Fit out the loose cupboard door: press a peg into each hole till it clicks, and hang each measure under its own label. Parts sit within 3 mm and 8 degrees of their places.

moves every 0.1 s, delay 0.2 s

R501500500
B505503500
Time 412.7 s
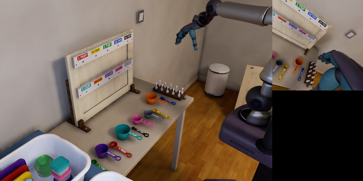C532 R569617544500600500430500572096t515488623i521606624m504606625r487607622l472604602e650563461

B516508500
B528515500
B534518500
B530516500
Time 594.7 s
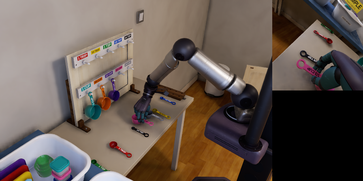C532 R515719517500600500442500419012t515534624i523560626m507560626r490540562l479540556e556601491

R502475508487517508500r500501497l500500498
R501481509486519509500
R501484510486519509500i499490497l500501498
R501486511486520509500r499501499
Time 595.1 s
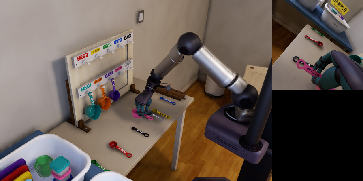C532 R515709518493599491432489428011t515533625i523560625m506560625r491540559l479540553e561595493

R501486512486520509500
R501488513486520510500
R501489513486520510500i498490496r500501499l500501500
R501490514486520510500
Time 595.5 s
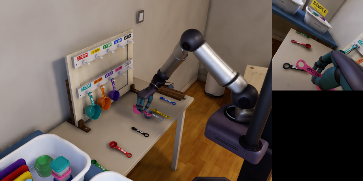C532 R515704521481596479420472447011t515533625i524560626m506560625r490542557l478541551e565594500

R501490515486520509500
R501491515486519509500
R500491516487519510500
R500492516487520510500
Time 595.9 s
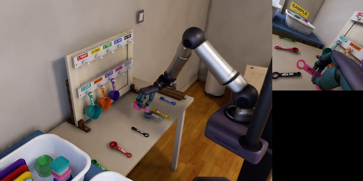C532 R514701525465589471415457470011t515533625i524560625m506560625r490542556l478542551e568594506

R500492517487520510500
R500494517486520509500
R500494517486520509500
R500495517486520509500e502509514
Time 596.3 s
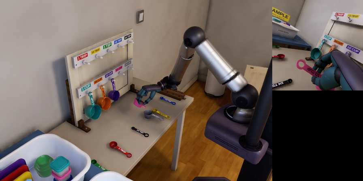C532 R513698530450580467416446495011t515533625i524560625m506560625r490542556l478542551e571595512

R500495517487520510500
R499495517487520510500
R499495517487520510500
R499495517487520510500
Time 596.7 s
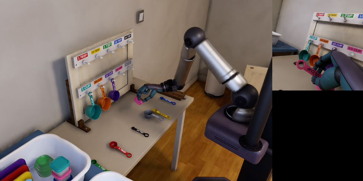C532 R512696535435570468424439521011t515533625i524560625m506560625r490542556l478542551e572597516

R499496517487520510500
R498497516486520510500
R498497517486520510500
R497496517486520509500
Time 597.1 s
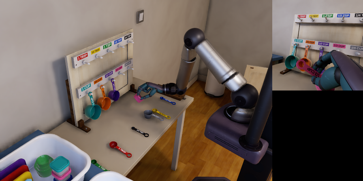C532 R511694541422558475438436546011t515533625i524560625m506560625r490542556l478542551e573600521

R497497516487520509500
R497497516487520509500
R497498515487520510500
R496497515487520510500
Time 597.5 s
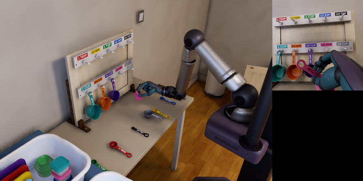C532 R509693547413546485456439567011t515533625i524560625m506560625r490542556l478542551e574602524

R496498515487520510500
R496498515487520510500
R495498514487520510500
R494498514487520510500
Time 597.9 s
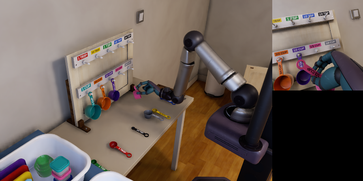C532 R507692552406535499479446582011t515533625i524560625m506560625r490542556l478542551e574605526

R493498513487520510500
R493499513486520510500
R493499512486520510500e495506500
R492498512486520510500
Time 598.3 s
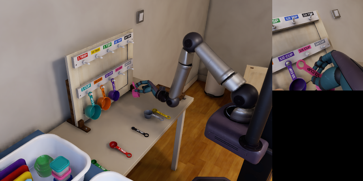C532 R505691557405526515503458591011t515533625i524560625m506560625r490542556l478542551e574607528

R492498511487520510500
R491498511487520510500
R490499511487520510500
R488499512487520510500
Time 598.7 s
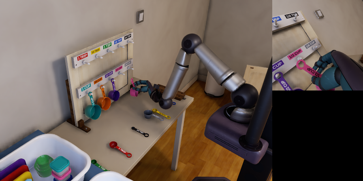C532 R503690562407519532526473593011t515533625i524560625m506560625r490542556l478542551e572609528

R485499513487519510500
R482499515489516509500
R481499515491513507500
R485498512
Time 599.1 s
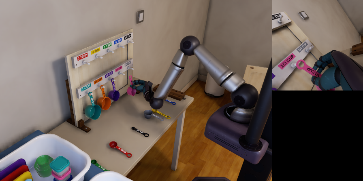C532 R499690566414515549548490587011t515533625i524560625m506560625r490542556l478542551e571612529

R492499506497504502500
hold
hold
Ri497489496m500491496r500501499
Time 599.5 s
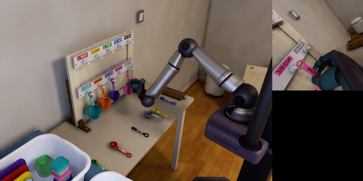C532 R494690571419514557558500582011t515533625i524560625m506560625r490542556l478542551e569615529

hold
R500499501
R496499503
R491498506501499499500
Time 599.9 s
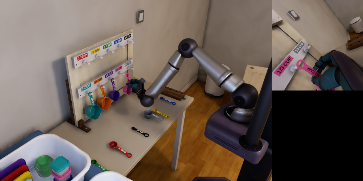C532 R494690571419514558558500581011t515533625i523560625m506560625r490543556l478542551e569615529

R488499508
R487499509
R488499509
R489499509
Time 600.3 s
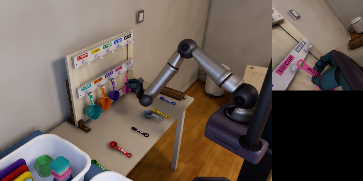C532 R491690572419514557558499582011t515533625i522560625m506560625r490543556l478542551e569616529

R490500508t501521492
R492501507
R495503505
R499504502
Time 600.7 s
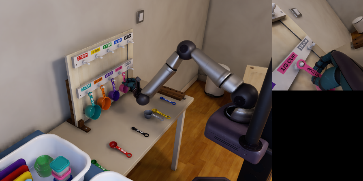C532 R487690575419515557557499582011t515533624i522560625m506560625r490543556l478542551e567618529

R500504501
R501502500
hold
hold
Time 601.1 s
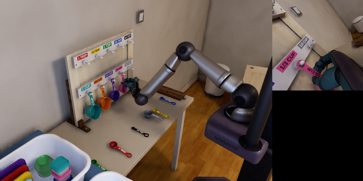C532 R486691576419514557557499582011t514534624i522560625m506560625r490543556l478542551e567619529

Rt501510497i500495498m500495498
Rt499500500i500499500m500499500
Rt500498500i500502500m500502500
Rt500496500i499504500m500504500
Rt500494500i500507500m500507500r500499502l500499501
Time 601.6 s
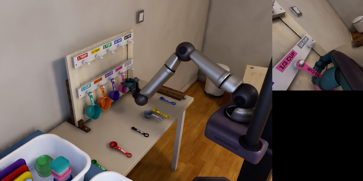C532 R486692576419514557557499582013t514532625i523561625m506561626r490543556l478542551e566620529

Rt501495500r500496503l501498505
Ri501503500m500503500r500499505l500499503
Rr500499503l501498504
Rr500501505l501498503
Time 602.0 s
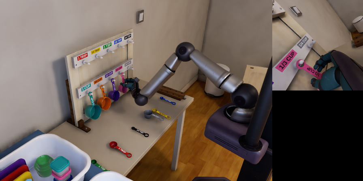C532 R486692576419515557557499582025t514527625i523567626m506567626r490541558l478541553e566620529

R502499500
R503498499r500501503l500500502
R505498498r500500502
R511497493t500501500l500500501
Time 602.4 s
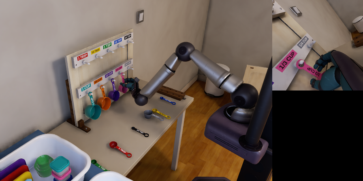C532 R486692576419515557557499582027t515526625i523567625m506568626r490541563l479538557e566620529

R520496487501499499500l500500501
R527495483503495497500r500499501
R529494482507489494500
R527495484510485492500
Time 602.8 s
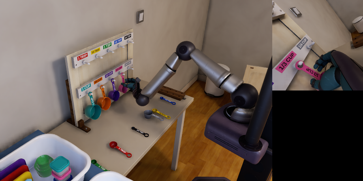C532 R488691574419515557557499582026t515526625i523567625m506568626r490541565l479539559e567618529

R524496486512482490500
R521498487513481490500
R519497488513480490500
R518498489513480490500
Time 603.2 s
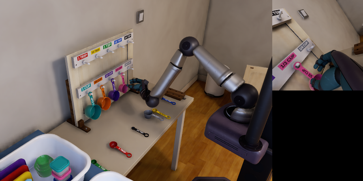C532 R496690569413517547545487588026t515527625i523568625m506568626r490540566l478539559e571612529

R517498489513480489500
R516499489513480489500
R516498489513480489500
R516498489514480490500
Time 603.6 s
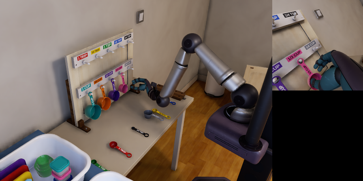C532 R501690564407521530523470593026t515527625i523568625m506568626r490540566l478539559e573608528

R516499488513480490500
R516499488513480490500
R515499488513480490500
R515499488513480489500
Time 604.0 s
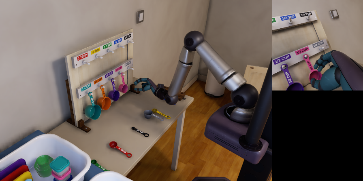C532 R506690560405529513499455589026t515527625i523568625m506568626r490540566l478539559e575605528

R515499488513479489500
R515499488513479489500
R515500488513480490500
R514500488513480490500
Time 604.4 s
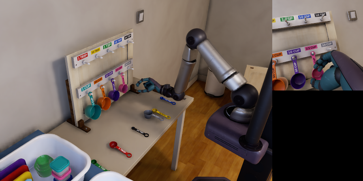C532 R510690556408540498474445579026t515527625i523568625m506568626r490540566l478539559e577601527

R513501487513480490500
R513501487513479490500
R513501487513479490500
R513501487513480490500
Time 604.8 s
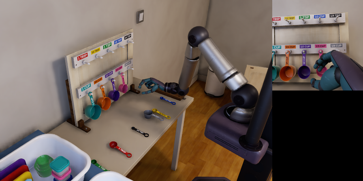C532 R514691551415551485452439563026t515527625i523568625m506568626r490540566l478539559e579598525

R513501487513480490500
R512501487514480490500
R512502487514479490500
R512503487513479490500
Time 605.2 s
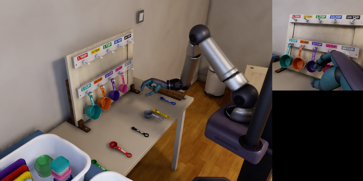C532 R518692547426563475433438542026t515527625i523568625m506568626r490540566l478539559e579596523

R511504488513480490500
R511504488513480490500
R510504488513480490500
R510504488513480490500
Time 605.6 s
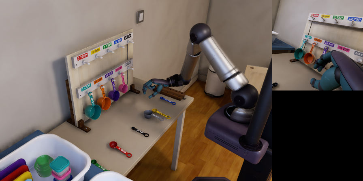C532 R522693543440574470420442516026t515527625i523568625m506568626r490540566l478539559e579593520

R509505488514480490500
R509506488514480490500
R509507489514479490500
R508507489513479490500
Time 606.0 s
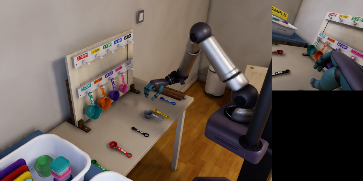C532 R526695539455584470414450490026t515527625i523568625m506568626r490540566l478539559e578591516

R508508490513480490500
R507508490513480490500
R506509490514480490500
R506510491514480490500e487501481
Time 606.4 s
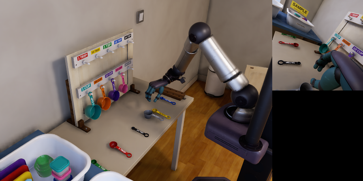C532 R529698536471592475414463464026t515527625i523568625m506568626r490540566l478539559e576590511

R505512492514480490500e486503481
R505514492514480490500e485505481
R504516493514480491500
R503520494513482492500
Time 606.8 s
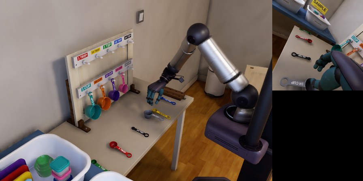C532 R531701533486598484421479442026t515527625i523568625m506568626r490540566l478539559e572590506

R502524496510485493500
R502523497507489495500
hold
R502507499
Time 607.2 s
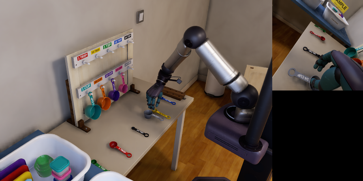C532 R532708532497600497433496426026t515527625i523568625m506568626r490540566l478539559e567592501

hold
hold
hold
R501507500
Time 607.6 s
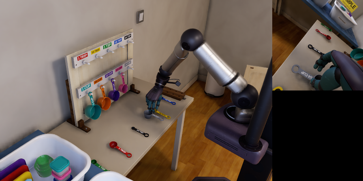C532 R532712531500600500438500422026t515527625i523568625m506568626r490540566l478539559e565594501

R501514500500499500500
R501521500
R501523499
R502522499
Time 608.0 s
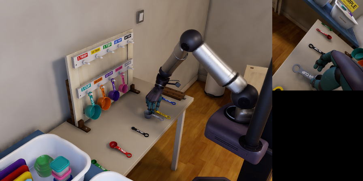C532 R532714531500600500438500422026t515527625i523568625m506568626r490540566l478539559e565595501

R502519500
R501512500
hold
R501502500
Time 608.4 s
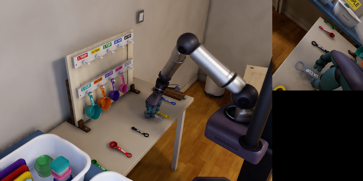C532 R532721531500600500438500421026t515527625i523568625m506568626r490540566l478539559e562600504

hold
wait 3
Rt500506500i500495500m500494500
hold
Ri500495500m500494500
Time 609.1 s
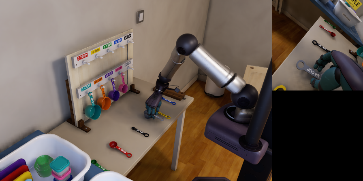C532 R532722531500600500438500421026t515527625i523568625m506568626r490540566l478539559e561601504

Rt500505500i500495500m500494500
Rt500501500i500495500m500496500
Rt500502499i500499500m500498499
Rt501510496i500497498m500496497r500500499
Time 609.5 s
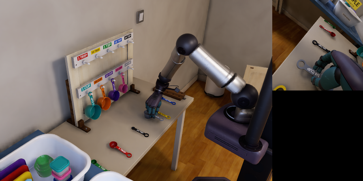C532 R532722531500600500438500421015t515532625i523562626m506561626r490540566l478539559e561601504

Rt502518494i499494497m499493496r500500497l501501498
R501497500t502522492i499491496m499490495
R501486500t502520493r500500497l501501497
R501474500r500500497
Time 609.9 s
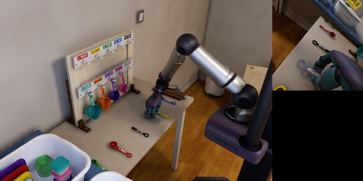C532 R532722531500600500438500421012t515533624i524561625m506560625r490540565l479539559e561601504

R501466502496505503500l500500498
R502466504492510505500r500500497l500500498
R502470507489516508500
R501475509487518509500r500501497l500501498
